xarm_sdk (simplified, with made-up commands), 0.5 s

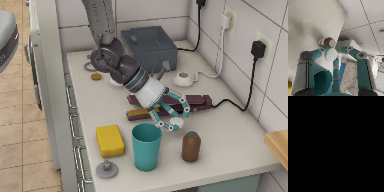R 562 -91 124, 73 -13 -67, 18 -91 38, 33, tips 0 -25 122, 17 10 121, -21 12 123. Camera 457 -783 658, 3 83 -56, 100 -2 2
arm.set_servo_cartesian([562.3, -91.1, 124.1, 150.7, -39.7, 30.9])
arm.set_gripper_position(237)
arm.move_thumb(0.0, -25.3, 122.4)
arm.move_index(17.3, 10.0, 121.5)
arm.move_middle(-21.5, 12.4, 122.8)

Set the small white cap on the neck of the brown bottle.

arm.set_servo_cartesian([596.2, -93.3, 113.9, 150.7, -39.7, 31.4])
arm.set_gripper_position(128)
arm.move_thumb(0.0, -22.3, 121.4)
arm.move_index(17.3, 10.5, 121.6)
arm.move_middle(-17.0, 11.1, 121.4)
